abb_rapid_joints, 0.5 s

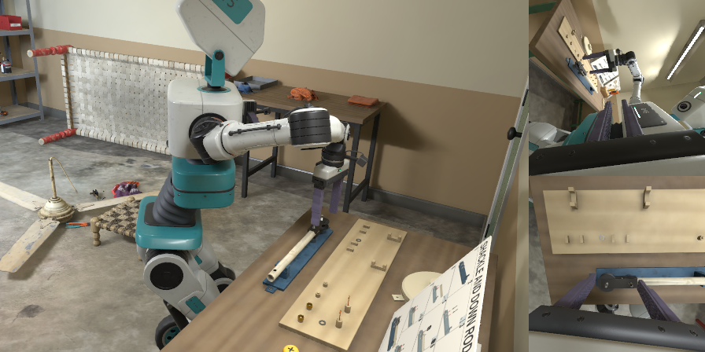R joints 122 48 -124 119 -74 73 109, 390 -212 86, -2 1 -100, -73 -68 1, 97. L joints -24 33 36 139 -45 82 -146, 232 149 240, 5 -100 0, -1 0 100, 24. Torso joints 297. Base. Camera -31 -1369 701, 18 91 -38, 98 -17 6
T_ROB_R: MoveAbsJ [121.8,48.0,-123.5,118.5,-74.2,72.9,108.6], vmax, fine, tool0;
T_ROB_R: g_MoveTo 96.6;
T_ROB_L: MoveAbsJ [-23.5,32.9,36.0,139.5,-44.9,82.3,-145.6], vmax, fine, tool0;
T_ROB_L: g_MoveTo 23.6;
Set_torso [296.5];
Set_base [0.0,0.0,0.0];

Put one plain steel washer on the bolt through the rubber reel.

T_ROB_R: MoveAbsJ [118.6,40.4,-125.2,96.8,-69.3,73.2,120.9], vmax, fine, tool0;
T_ROB_R: g_MoveTo 28.4;
T_ROB_L: MoveAbsJ [-23.5,32.9,36.1,139.5,-44.9,82.3,-145.5], vmax, fine, tool0;
Set_base [-0.1,0.0,0.0];
